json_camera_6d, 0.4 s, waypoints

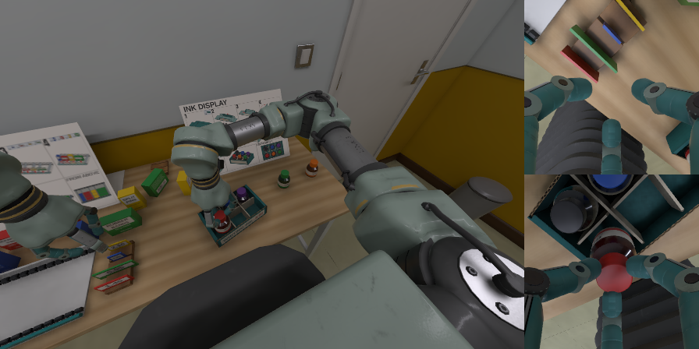R -124 114 501, -1 68 74, 81 43 -39, 25, tips 0 -19 146, 19 11 147, -18 11 146. L -388 156 398, 0 68 74, -16 -73 67, 39, tips 0 28 146, 24 -14 147, -24 -14 147. Base. Head -25 47. Camera 1408, 0 -68 -73
{"right": {"position": [-0.124, 0.114, 0.501], "rotation": [0.581, -0.597, 0.553, 0.814, 0.431, -0.389], "gripper": 0.025, "thumb": [0.000, -0.019, 0.146], "index": [0.019, 0.011, 0.147], "middle": [-0.018, 0.011, 0.146]}, "left": {"position": [-0.388, 0.156, 0.398], "rotation": [-0.987, 0.118, -0.112, -0.162, -0.727, 0.667], "gripper": 0.039, "thumb": [0.000, 0.028, 0.146], "index": [0.024, -0.014, 0.147], "middle": [-0.024, -0.014, 0.147]}, "base": [0.000, 0.000, 0.000], "head": [-0.431, 0.821]}

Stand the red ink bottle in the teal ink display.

{"right": {"position": [-0.124, 0.141, 0.532], "rotation": [0.581, -0.597, 0.553, 0.814, 0.431, -0.390], "gripper": 0.011, "thumb": [0.000, -0.004, 0.140], "index": [-0.003, 0.000, 0.135], "middle": [0.003, 0.002, 0.135]}, "left": {"position": [-0.389, 0.156, 0.398], "rotation": [-0.987, 0.118, -0.112, -0.162, -0.728, 0.666], "gripper": 0.039, "thumb": [0.000, 0.027, 0.146], "index": [0.023, -0.013, 0.146], "middle": [-0.024, -0.014, 0.146]}, "base": [0.000, 0.000, 0.000], "head": [-0.429, 0.821]}
